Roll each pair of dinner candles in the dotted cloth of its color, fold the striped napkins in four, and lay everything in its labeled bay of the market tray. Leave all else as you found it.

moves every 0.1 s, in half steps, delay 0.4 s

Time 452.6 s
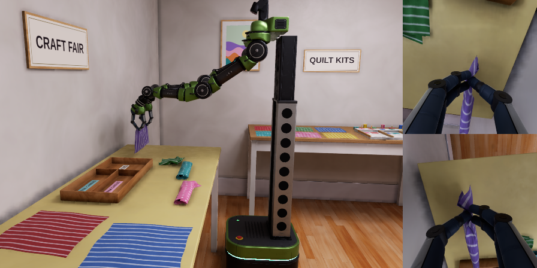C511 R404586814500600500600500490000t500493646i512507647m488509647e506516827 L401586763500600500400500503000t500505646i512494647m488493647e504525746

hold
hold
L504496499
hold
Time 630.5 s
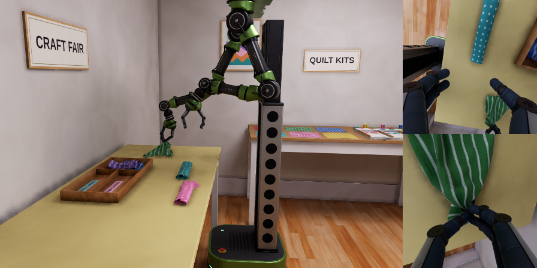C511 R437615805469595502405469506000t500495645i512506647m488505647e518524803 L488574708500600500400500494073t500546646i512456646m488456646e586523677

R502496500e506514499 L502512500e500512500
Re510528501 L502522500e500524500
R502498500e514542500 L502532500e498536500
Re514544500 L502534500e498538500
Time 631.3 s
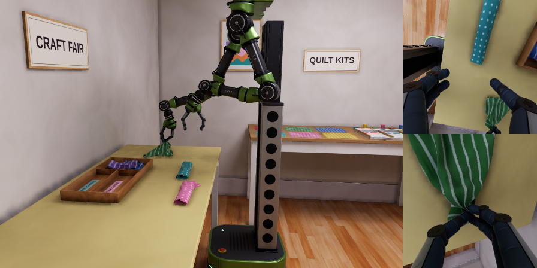C511 R437615805469595502405469506000t500495645i512506647m488505647e519528803 L488578708500600500400500494073t500546646i512456646m488456646e586526677

hold
hold
L489506512t500494500i500506500m500506500
L473516526500502500500t500488500i500512500m500512500
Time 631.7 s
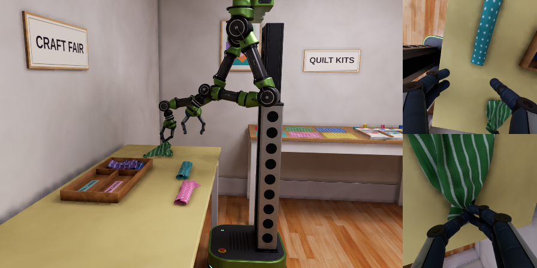C511 R437615805469595502405469506000t500495645i512506647m488505647e521534803 L488583708500600500400500494073t500546646i512456646m488456646e586532677

L454526545t500488500i500512500m500512500
L439536559500504500500t500488500i500512500m500512500
L428540568t500496499i500503500m500503500
L427542570500504500500t500497500i500502500m500502500
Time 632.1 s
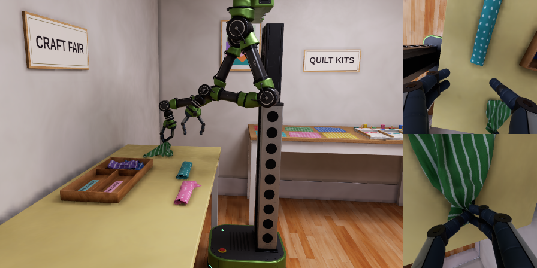C511 R437615805469595502405469506000t500495645i512506647m488505647e521534803 L487584709500600500400500494068t500543646i512458646m488458646e586532677

R502498502 L427540570t500496500i500502500m500503500
L427540570500504500500t500490498i500508499m500508499
L427540572t500498500i500502500m500502500
L425542573500504502500t500502500i500501500
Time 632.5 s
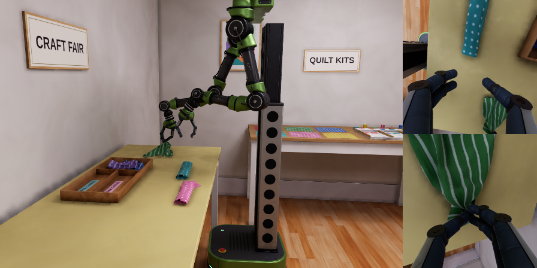C511 R437615805469595502405469506000t500495645i512506647m488505647e521534803 L474591720500600500400500496045t500531645i512469646m488469647e569538681

L425542571500504502500t500504501m500498500
L425542571500504502500m500499500
L427540570502504500500
L429540570502504500500
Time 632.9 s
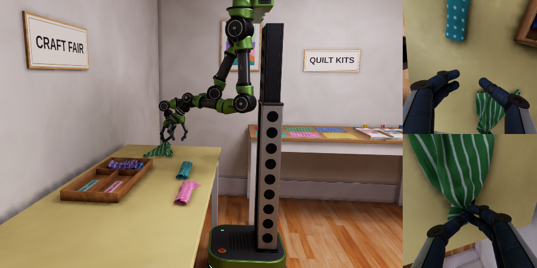C511 R437615805469595502405469506000t500495645i512506647m488505647e521534803 L463597731500600500400500498036t500526645i512473646m488473646e557540687

L434536563
L441532556500504502500
L455522542
L471514528
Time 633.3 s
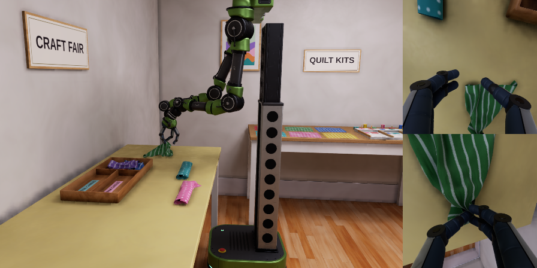C511 R437615805469595502405469506000t500495645i512506647m488505647e521534803 L450605744500600500400501501040t500529645i512473646m488472646e542541696

L486506514
hold
R502498498
hold
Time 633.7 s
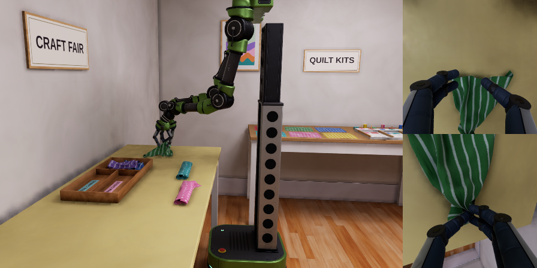C511 R437615805469595502405469506000t500495645i512506647m488505647e521534803 L439611753500600500400500503040t500529645i512473646m488472646e529538705

hold
hold
hold
L504500497
hold
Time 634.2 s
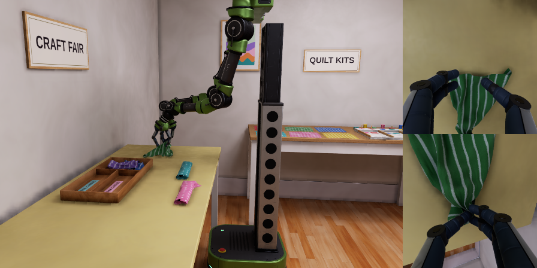C511 R437615805469595502405469506000t500495645i512506647m488505647e521534803 L438611754500600500400500503040t500529645i512473646m488472646e526537707

hold
L502498498
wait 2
L501504504t500499500
L500508512500502500500t500495499i500503500m500504500
L497514521500504500500t500497500m500503500
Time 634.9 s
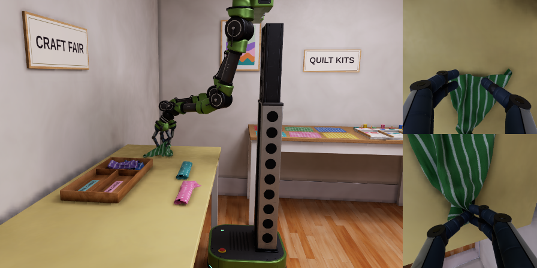C511 R437615805469595502405469506000t500495645i512506647m488505647e521534803 L438611754500600500400500503040t500529645i512473646m488472646e527537707

L496520529t500496500
L496524533500504500500t500491498i500507499m500507499
L496524533500504500500t500499500i500501500m500501500
L496524533500506500500t500493498i500506499m500506499
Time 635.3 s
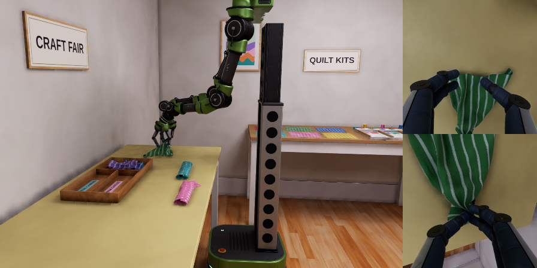C511 R437615805469595502405469506000t500495645i512506647m488505647e521534803 L438612755500600500400500503036t500527645i512474646m488473646e526537707

L496524533t500504502i500498501m500499501
L496526531502506500500t500503501
L498528529
L497532525502504502500i500499500
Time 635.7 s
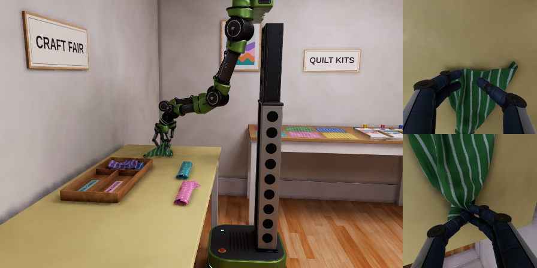C511 R437615805469595502405469506000t500495645i512506647m488505647e521534803 L437617761500600499400500506026t500521644i512478646m488478646e521535712

L498534518t500501500
L500534512
L501532506500500500500
L502524502
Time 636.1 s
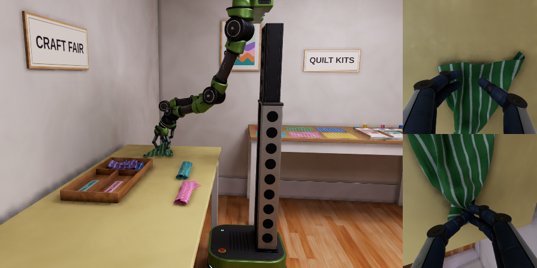C511 R437615805469595502405469506000t500495645i512506647m488505647e521534803 L436622766500600500400500509030t500524645i512477647m488477647e518532716

L502516500
hold
hold
Lm500499500
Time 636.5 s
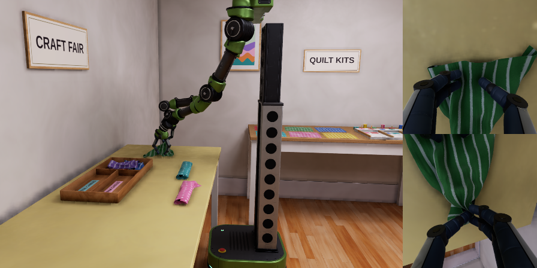C511 R437615805469595502405469506000t500495645i512506647m488505647e521534803 L436628769500600500400500510031t500525645i512477646m488477647e513529720

hold
hold
Lt500496500i500504500m500504500
hold
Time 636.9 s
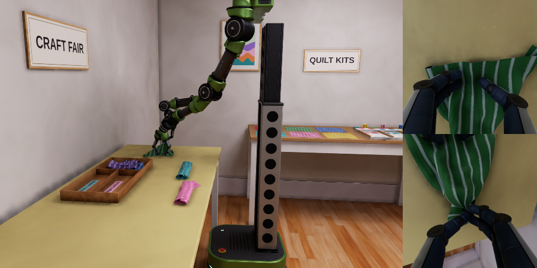C511 R437615805469595502405469506000t500495645i512506647m488505647e521534803 L436629769500600500400500510030t500524645i512477646m488477646e511528721

hold
Lt500496500i500504500m500504500
Lm500504500
Lt500496501i500504501
Lt500496501m500504501
Lt500496500i500504500m500504500
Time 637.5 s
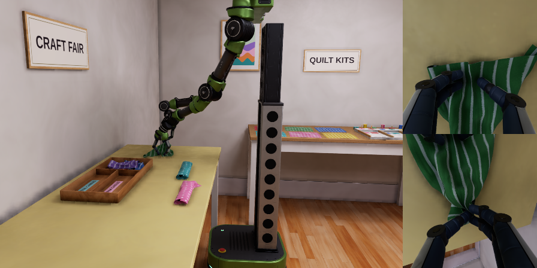C511 R437615805469595502405469506000t500495645i512506647m488505647e521534803 L435629769500600500400500510024t500521645i512480646m488480646e511528721

Lt500495500i500505500m500505500
Lt500495500i500505500m500505500
Li500504500m500505500
Lt500496500i500504500m500505500
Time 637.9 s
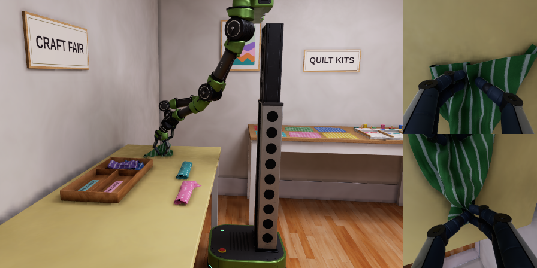C511 R437615805469595502405469506000t500495645i512506647m488505647e521534803 L435629769500600500400500510016t500517645i512484647m488484646e511528721

Lt500495500i500504500m500505500
Li500504500m500505500
Lt500495500i500505500m500505500
Lt500501500i500505500m500506500
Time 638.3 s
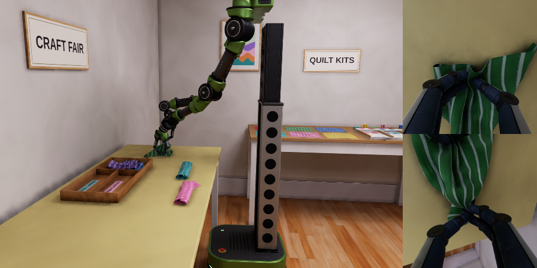C511 R437615805469595502405469506000t500495645i512506647m488505647e521534803 L435629769500600500400500510005t500512645i512489646m488489647e511528721

Lt500500499i500506500m500506500
Lt500496498i500503498m500503498
Lt500488495i500507496m500506496
Lt500482492i500510494m500510494
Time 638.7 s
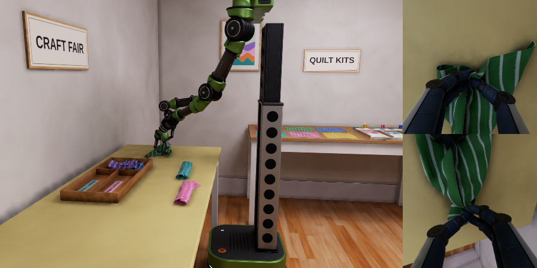C511 R437615805469595502405469506000t500495645i512506647m488505647e521534803 L435629769500600500400500510000t500509646i512492647m488494647e511528721

Lt500482492i500513494m500513494
Lm500513494
hold
hold
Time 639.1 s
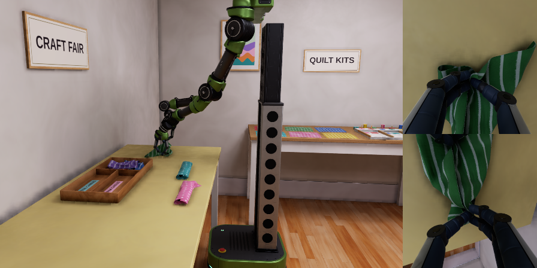C511 R437615805469595502405469506000t500495645i512506647m488505647e521534803 L435629769500600500400500510000t500509645i512493646m488495647e511528721

hold
R504494499500500502500 L505488495
R506490499501500504500 L507474493
R508486499501500506500 L507458493
R510484499501500506500 L509454493
R510484497501500506500 L509452495
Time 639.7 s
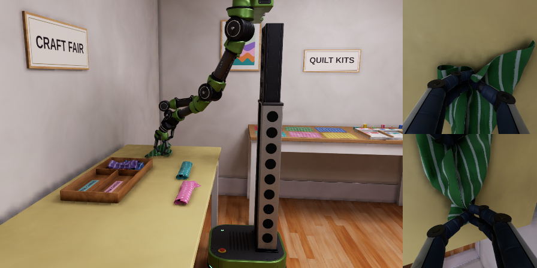C511 R437615805469595502405469506000t500495645i512506647m488505647e521534803 L435629769500600500400500510000t500508645i512495646m488495646e511528721

R510486497501500506500 L507454495
R508486499501500506500 L507454495
R510486499499500506500 L508454497
R518476498499500508500 L516452496
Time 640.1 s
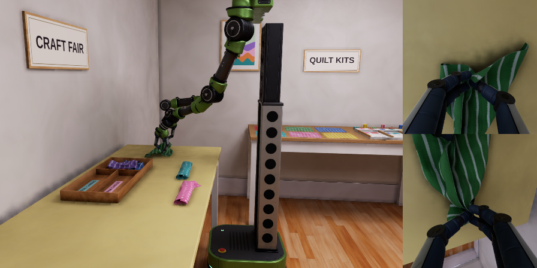C511 R438613805467594502406467505000t500495645i512506647m488505647e524536803 L436623768500600500400500509000t500507645i512494646m488495646e516531718

R530466496499502510500 L526448497
R538458497502502512500 L533446493
R540456497502500512500 L538444495
R540456497502500512500 L538446495500498500500
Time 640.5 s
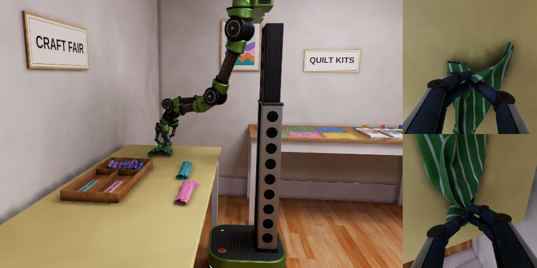C511 R439611805463593502407463505000t500495645i512506647m488505647e528537803 L437616768500600500400500509000t500507645i512494646m488495646e520534715

R538458497502500512500 L536446495
R538458497502500512500 L533446493
R540460497501500510500 L535448493
R548468496499500508500 L546460494
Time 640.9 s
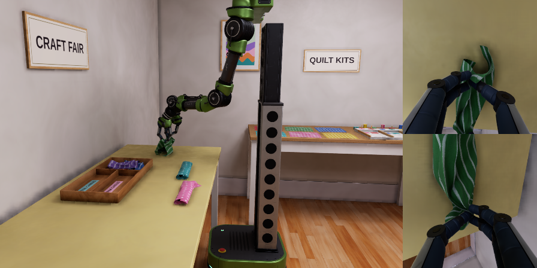C511 R444604805458591503410457506000t500495645i512506647m488505647e538539802 L442606767500600500400500509000t500507645i512494646m488495646e526536711

R556480495 L556476495500498500500
R562488496501500504500 L562488496
R564490495501500504500 L564492495
R564490495 L564492495
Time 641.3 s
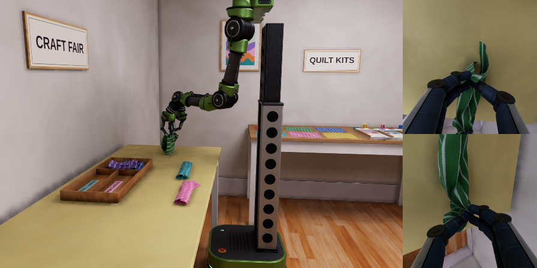C511 R450597804451587503413451505000t500495645i512506647m488505647e549541802 L448597766500600500400500508000t500507645i512494646m488495646e531538707

R564492493501500504500 L562490496
R564492493 L562490494500498498500
R566492495 L562492494
R566490495500500502500 L564492495
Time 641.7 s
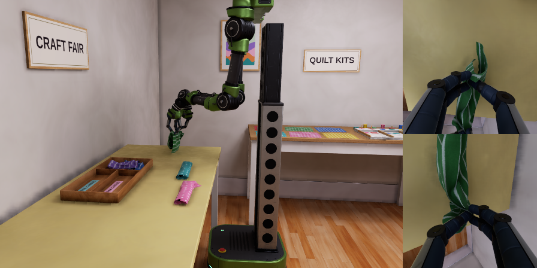C511 R460594804449586503414449505000t500495645i512506647m488504647e560541802 L458594765499600500400499508000t500507645i512494646m488495646e537540703

R566492495501500504500 L564492495
R564492495 L564492495
R560492496 L560492496
R542492496500500502500 L544494496
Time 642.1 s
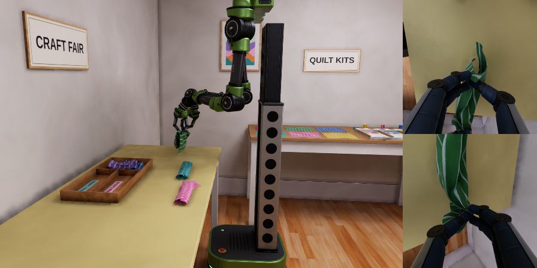C511 R471593803448585503415447505000t500495645i512506647m488504647e572540802 L468592765500600500400500507000t500507645i512494646m488495646e543541698

R522496497
hold
R502500500
hold
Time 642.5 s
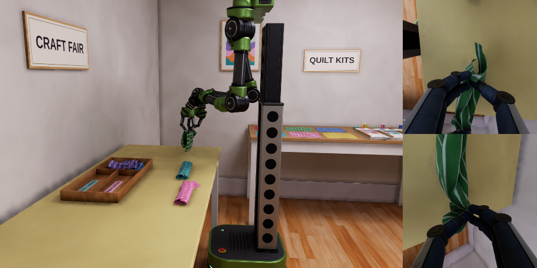C511 R482591802446584504416446505000t500495645i512506647m488504647e584537803 L479591764500600500400500507000t500507645i512494646m488495646e548541693

hold
hold
hold
hold
